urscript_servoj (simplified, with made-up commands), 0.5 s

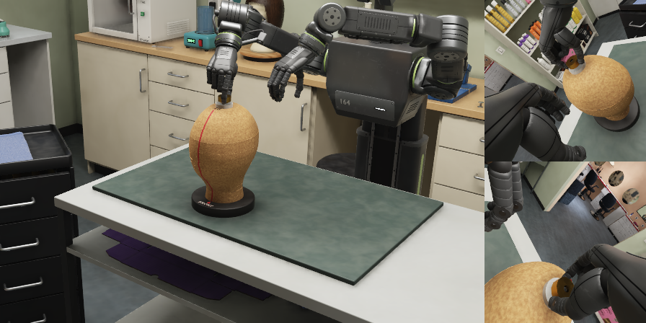R joints 117 22 -103 59 104 -64 12, 671 -101 1152, 2 -3 -100, 90 43 1, 14, tips 14 23 104, 12 62 106, 5 38 58, -9 35 52, -18 34 47. L joints 124 21 -105 76 -74 62 -154, 594 18 1164, -1 0 -100, -87 50 0, 45, tips 13 -10 104, 18 -68 105, 3 -68 106, -11 -69 102, -23 -70 91. Torso joints 675. Base. Camera 1912 842 1591, -76 -54 -36, -59 81 2
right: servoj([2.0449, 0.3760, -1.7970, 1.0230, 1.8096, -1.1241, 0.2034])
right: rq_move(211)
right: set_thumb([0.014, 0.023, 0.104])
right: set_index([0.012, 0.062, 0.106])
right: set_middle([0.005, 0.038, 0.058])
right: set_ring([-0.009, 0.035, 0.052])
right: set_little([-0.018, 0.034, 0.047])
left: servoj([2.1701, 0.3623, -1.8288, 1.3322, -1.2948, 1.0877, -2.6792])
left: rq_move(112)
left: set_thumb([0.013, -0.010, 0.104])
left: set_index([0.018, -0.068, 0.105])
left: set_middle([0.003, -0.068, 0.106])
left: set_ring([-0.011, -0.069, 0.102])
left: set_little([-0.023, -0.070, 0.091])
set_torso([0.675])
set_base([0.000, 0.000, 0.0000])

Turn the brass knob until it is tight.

right: servoj([2.0455, 0.3758, -1.7974, 1.0222, 1.8092, -1.1249, 0.2041])
right: rq_move(214)
right: set_thumb([-0.004, 0.026, 0.105])
right: set_index([0.029, 0.060, 0.106])
right: set_little([-0.018, 0.034, 0.046])
left: set_index([0.018, -0.069, 0.105])
left: set_middle([0.003, -0.069, 0.105])
left: set_ring([-0.010, -0.068, 0.102])
left: set_little([-0.023, -0.071, 0.091])
set_base([0.000, 0.000, -0.0002])
